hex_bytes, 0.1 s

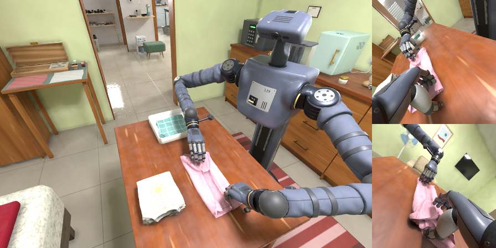R 67 646 605, 7 90 -42, 15 -43 -89, 65, tips 15 7 124, 21 87 126, 4 87 125, -13 87 122, -27 88 110. L 206 658 377, -2 100 5, 38 6 -92, 48, tips 15 -16 124, 21 -78 125, 4 -78 125, -12 -79 122, -28 -81 109. Base. Camera 679, 0 60 80, 100 0 0

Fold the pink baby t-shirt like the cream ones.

7F67FA80F80080080050680080080080080080080080080080080080080080080080080080080080080080A800800800800800800800800800800800800800800800800800800
